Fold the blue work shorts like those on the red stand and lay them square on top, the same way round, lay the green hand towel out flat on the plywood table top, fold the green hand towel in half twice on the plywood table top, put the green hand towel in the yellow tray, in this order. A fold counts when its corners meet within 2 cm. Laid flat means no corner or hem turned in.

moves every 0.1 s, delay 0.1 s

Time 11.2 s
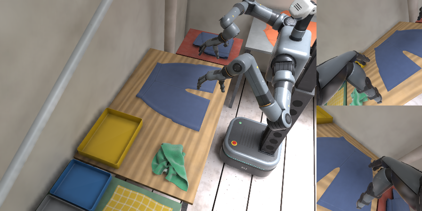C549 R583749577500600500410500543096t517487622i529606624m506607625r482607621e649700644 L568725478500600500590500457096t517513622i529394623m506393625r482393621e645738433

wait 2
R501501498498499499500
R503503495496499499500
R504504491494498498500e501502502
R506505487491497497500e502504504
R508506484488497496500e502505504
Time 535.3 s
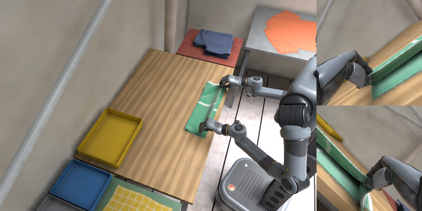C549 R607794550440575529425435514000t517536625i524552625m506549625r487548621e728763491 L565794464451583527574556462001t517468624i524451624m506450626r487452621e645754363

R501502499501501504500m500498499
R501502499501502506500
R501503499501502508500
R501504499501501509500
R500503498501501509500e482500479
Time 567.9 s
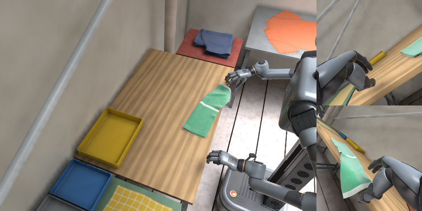C549 R628795555447584487418445483081t517497624i528596625m506595625r483595621e739741521 L570788408442577526570564469025t517474623i525432624m506432624r486433621e655720325

R501507505498492510500
R501509505498492510500
R500509504497493510500
R500509503496493510500
R499511502496492510500
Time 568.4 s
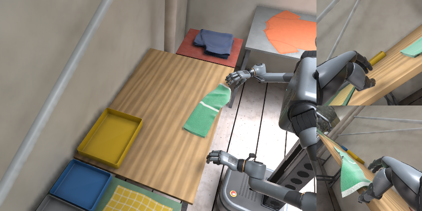C549 R628799557434571475434429475081t517497624i528596625m506595625r483595621e730748522 L570788408442577526570564469025t517474623i525432624m506432624r486433621e655719325

R497513502496492509500
R495513502495493508500
R494514502495494508500
R494513501496495507500
R495510500498496505500
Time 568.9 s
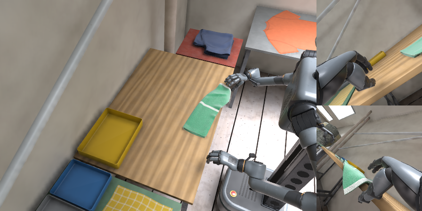C549 R626805558426555461451417474081t517497624i528596625m506595625r483595621e714754527 L570788408442577526570564469025t517474623i525432624m506432624r486433621e655719325

R497506500499497503500
hold
hold
hold
R499500499
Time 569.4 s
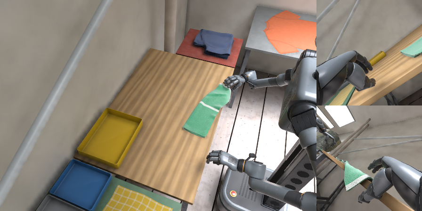C549 R625807558425550456457413474081t517497624i528596625m506595625r483595621e705755529 L570788408442577526570564469025t517474623i525432624m506432624r486433621e655720325

R497500498
R494500495
R493500493499500500500
R493499492
R493499491500499499500
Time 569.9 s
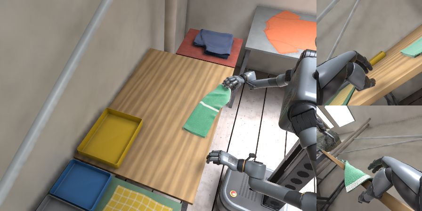C549 R623807556425550456457413474081t517497624i528596625m506595625r483595621e706756528 L570788408442577526570564469025t517474623i525432624m506432624r486433621e655720325

R494499490
R495498489
R496497489500499499500
R496496489501498499500
R499494490501498498500
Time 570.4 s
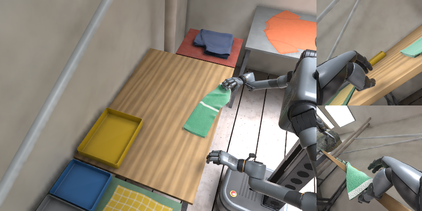C549 R620807550427551455456414474081t517497624i528596625m506595625r483595621e708756526 L570788408442577526570564469025t517474623i525432624m506432624r486433621e655720325

R500492492501497498500
R502490494502497498500
R503489495502496497500
R503488497502496498500
R503489498502495498500
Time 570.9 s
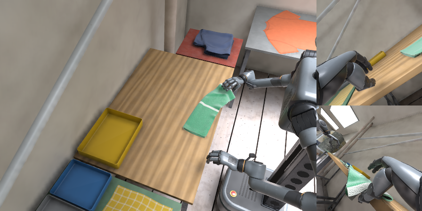C549 R620802546432556452454417469081t517497624i528596625m506595625r483595621e714754526 L570788408442577526570564469025t517474623i525432624m506432624r486433621e655720325

R503490498501495498500
R503491498501494498500
R502493498501495498500
R501495499501497499500
R501497500501498500500
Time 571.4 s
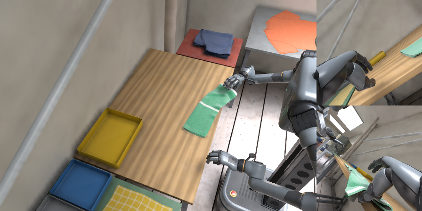C549 R622797545439560448454420462081t517497624i528596625m506595625r483595621e716751530 L570788408442577526570564469025t517474623i525432624m506432624r486433621e655720325

R500499500
hold
hold
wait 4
R500500499500500499500t500499500m500499500r500498500
R500501499500499499500t500503500i500496500m500495500r501494500
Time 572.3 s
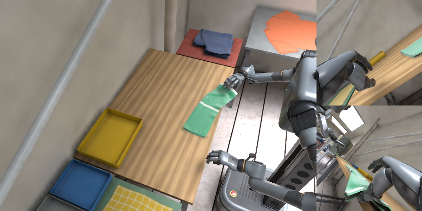C549 R622797545440560448454420461081t517497624i528596625m506595625r483595621e716751531 L570788408442577526570564469025t517474623i525432624m506432624r486433621e655720325

R500501499501498499500
R501501500i500496500m500495500r501494500
R501501500501499499500t500503500i500496500m500495500r501494500
R501502501501498499500i500496500m500495500r500495500
R501501501501498499500t500503500i500496500m500495500r500495500
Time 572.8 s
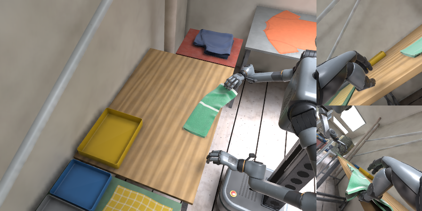C549 R622797544442562447454422459072t517501624i528591625m506589625r484587621e716750531 L570788408442577526570564469025t517474623i525432624m506432624r486433621e655720325

R501501501501498499500t500503500i500496500m500495500r500495500
R501501500i500496500m500495500r500495500
R501501500501499499500t499503500i500496500m500495500r500495500
R501502500501498499500i500495500m500495500r500495500
R501501501501498499500t500503500i500495500m500495500r500495500
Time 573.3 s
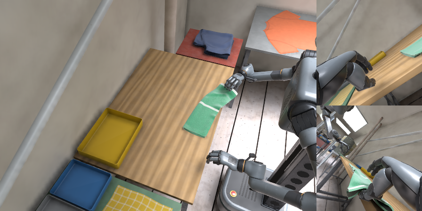C549 R623798545445564446454423456061t517505624i527584625m506581625r485579621e715749533 L570788408442577526570564469025t517474623i525432624m506432624r486433621e655720325

R501501501501498499500i500495500m500495500r500495500
R501501500501498499500t500503500i500495500m500495500r500495500
R501501501501498499500t500503500i500495500m500495500r500495500
R501501501501499499500t500503500i500495500m500495500r500495500
R501501501501499499500t500504500i499495500m500495500r500496500
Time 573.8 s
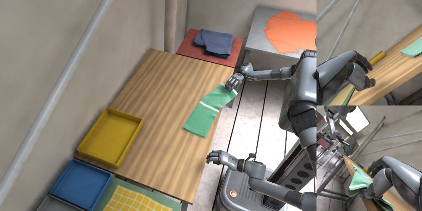C549 R623799545448566445454425453049t517509624i526576625m506573625r485571621e714749534 L570788408442577526570564469025t517474623i525432624m506432624r486433621e655720325

R502501501501498499500t500505500i499494500m500495500r500496500
R502501502501498499500t500506500i499494500m500495500r500496500
R501502502501499499500t500506500i499494500m500495500r500496500
R501502502501499499500t500507500i499494500m500495500r500496500
R501502501501498499500t500507500i499494500m500495500r500496500
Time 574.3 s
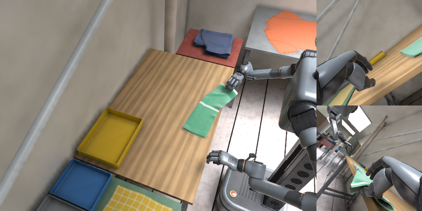C549 R624800546451568445454426450034t517516624i525568625m506565625r486565621e713748536 L570788408442577526570564469025t517474623i525432624m506432624r486433621e655720325

R501502501501498499500t500507500i499494500m500495500r500496500
R502503502501498499500t500507500i499494500m500494500r500496500
R502503502501498499500t500507500i499494500m500494500r500496500
R501502502t500507500i499493500m500494500r500495500
R501502501501499499500t500508499i499493499m500494499r500495500
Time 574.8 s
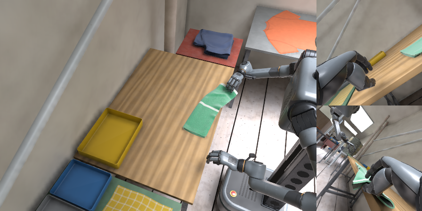C549 R625801547454570445455428447015t517526624i525558625m506557625r486559621e712747537 L570788408442577526570564469025t517474623i525432624m506432624r486433621e655720325

R501502501501498499500t500507499i499493499m500494499r500495500
Rt500507500i499494499m500494500r500495500
Ri499494499r500495500
Rt501509497m500497498r500495500
Rt502522493i499487495m500492496
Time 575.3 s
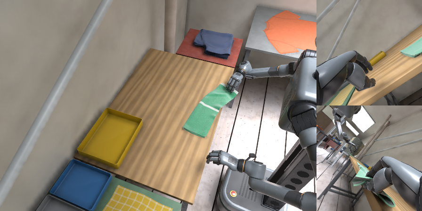C549 R625802547456571445455429446004t517531625i524552625m506551626r487551621e711747538 L570788408442577526570564469025t517474623i525432624m506432624r486433621e655720325

Rt504532487i498482492m500488494
Rt504534486i498481491
Rm500488494
hold
Ri499483492
R499500499501501501500t503524491i499491496m500495496r500504500
R498500498t501507497i501506500m500507498r499511501
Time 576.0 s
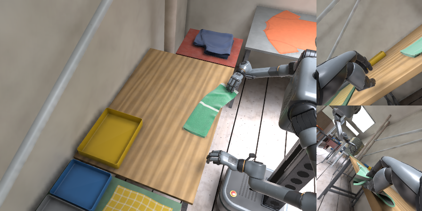C549 R626802547456571445455429446002t516532624i524549625m506551626r487548621e711747538 L570788408442577526570564469025t517474623i525432624m506432624r486433621e655720325

R499500498t500495499i501516500m500514499r499514500
R499499498t500492500m500514499r499516500
R499498498t500490500i501514499m500512499r499509499
R499498499t500495501i501506500m500505500r500505500
R499498499t500499500i500502500m500501500e500502497
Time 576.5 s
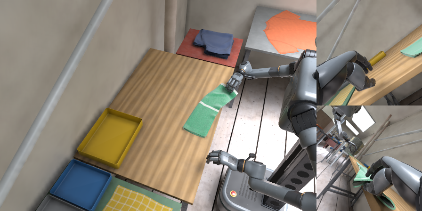C549 R625802546455571446455429446023t517527623i525566625m506567624r486566621e712747537 L570788408442577526570564469025t517474623i525432624m506432624r486433621e655720325

R498498498m500499500r500501500
Ri500499500
R499498499m500499500
hold
hold
